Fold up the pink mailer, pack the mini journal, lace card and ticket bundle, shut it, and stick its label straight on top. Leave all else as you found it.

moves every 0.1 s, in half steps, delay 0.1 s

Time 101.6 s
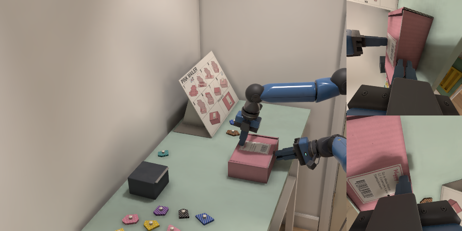C527 R559724617481598508410479538000e648655603 L590730601414537536535593486008e632677507

R558510477
R563510475
R562510475
R558510478
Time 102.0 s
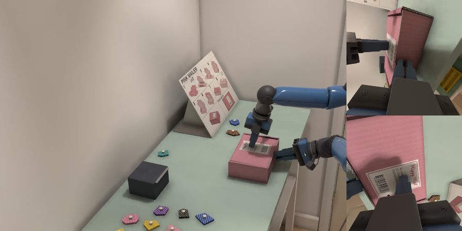C527 R568724613480598509410478538000e660663600 L590730601415537536535593486008e632677507

R558510478 L496500501
R558510477
R543510483
hold
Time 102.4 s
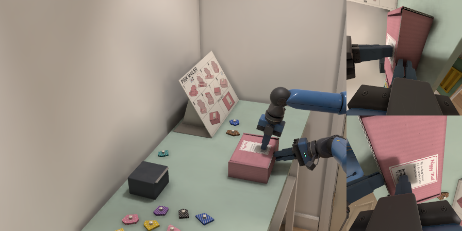C527 R579725609479597509410477538000e671670598 L590730601415538536535593486008e632677507

hold
hold
R512472507499500496510 L520488490499500498503
R518440518499500496521 L541476475497500497518
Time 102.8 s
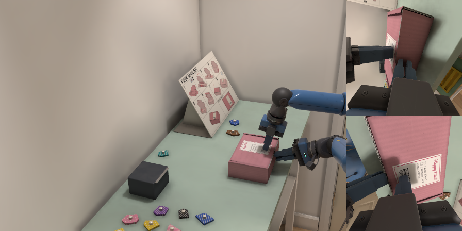C527 R582724608481598508410479538000e673670597 L591730601415538536535593486008e632677507

R526438546 L534460461495500489500
R543454573500500500539 L517446451492500479532
R550462585 L508440450491500476500
R551466587500500500529 L504440451491498478524
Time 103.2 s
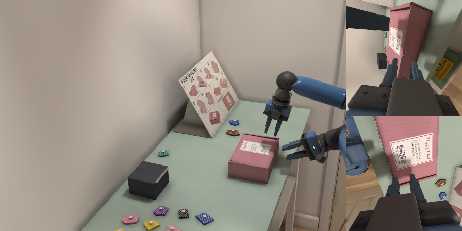C527 R589712620481598508410479538034e676672600 L597720592420549534545587481039e629675497

R551466587 L502440451489498478500
R547468580 L501444454489500478500
R529480550 L502466470494500487500
L502490491499500496500
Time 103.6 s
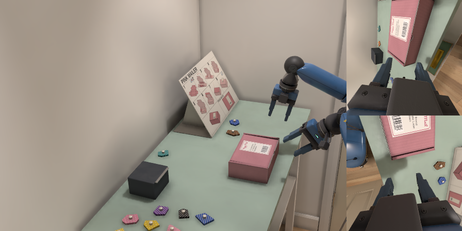C527 R599705638481598508410479538056e681673605 L597707581429564530559577475056e629672485

L500500500
hold
hold
hold
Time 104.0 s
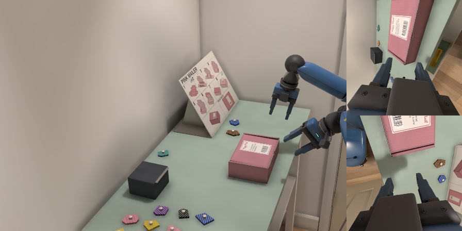C527 R600705638481598508410479538056e682673606 L598707581430565530560576475056e629671484

L500500500
R498500501 L498500501
hold
hold
hold
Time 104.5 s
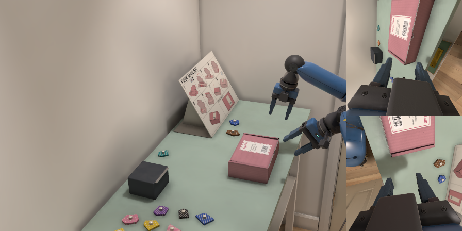C527 R600705639481598508410479538056e681673606 L597707581430564530560576475056e629671484

hold
hold
hold
hold
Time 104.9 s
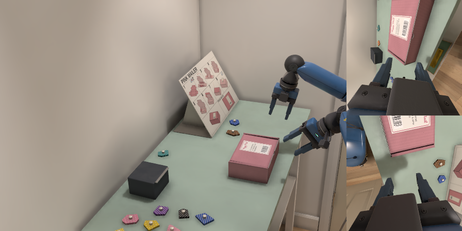C527 R600705639481598508410479538056e681673606 L597707581429564530560576475056e629671485

hold
hold
hold
hold
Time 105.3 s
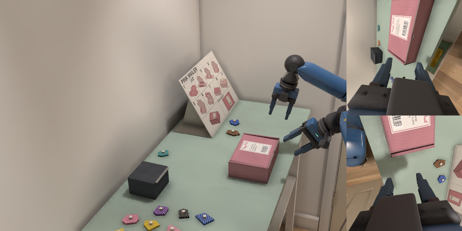C527 R600705639481598508410479538056e681673606 L597707581429564530560576475056e629671484

done
